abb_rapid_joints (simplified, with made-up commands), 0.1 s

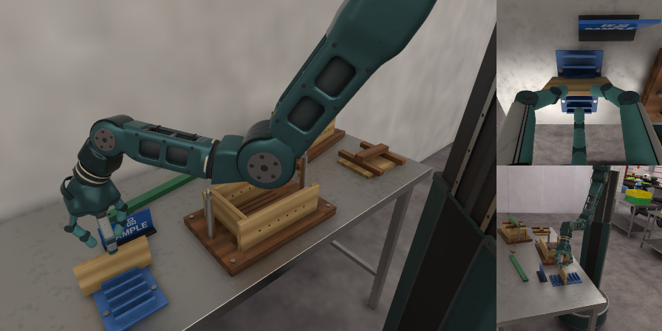R joints 7 24 76 13 -63 159, 583 -36 118, 0 0 -100, -98 -20 0, 41, tips 0 -29 152, 25 15 153, -25 14 152. Torso joints 798. Base. Camera 247 418 573, 7 -86 -51, -100 -8 -2
MoveAbsJ [6.7,24.3,76.1,13.3,-62.5,159.5], v10, fine, tool0;
g_MoveTo 41.2;
Set_thumb [0.0,-29.0,152.4];
Set_index [25.3,14.6,152.8];
Set_middle [-24.8,14.3,152.5];
Set_torso [798.3];
Set_base [0.0,0.0,0.0];

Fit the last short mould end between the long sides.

MoveAbsJ [6.9,24.4,72.1,14.0,-58.7,158.2], v200, fine, tool0;
g_MoveTo 41.0;
Set_thumb [0.0,-28.9,152.6];
Set_index [25.1,14.7,152.9];
Set_middle [-24.6,14.3,152.5];
Set_base [-0.2,0.0,0.0];
